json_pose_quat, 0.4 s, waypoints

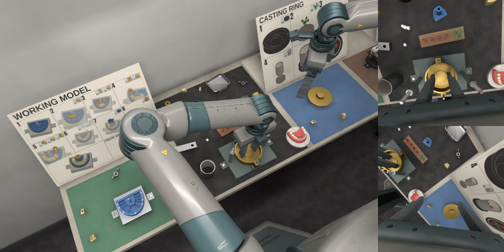R 543 -271 1014, 0 0 -100, 69 -72 0, 112. L 456 -9 884, -1 0 -100, -1 -100 0, 38. Base. Camera 162 344 1810, 45 -20 -87, -47 -88 -4
{"right": {"position": [0.543, -0.271, 1.014], "rotation": [0.001, 0.928, 0.373, -0.001], "gripper": 0.112}, "left": {"position": [0.456, -0.009, 0.884], "rotation": [0.002, -1.000, 0.006, 0.004], "gripper": 0.038}, "base": [0.000, 0.000, 0.000]}

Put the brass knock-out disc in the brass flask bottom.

{"left": {"position": [0.456, -0.008, 0.880], "rotation": [0.001, -1.000, 0.006, 0.003], "gripper": 0.029}}
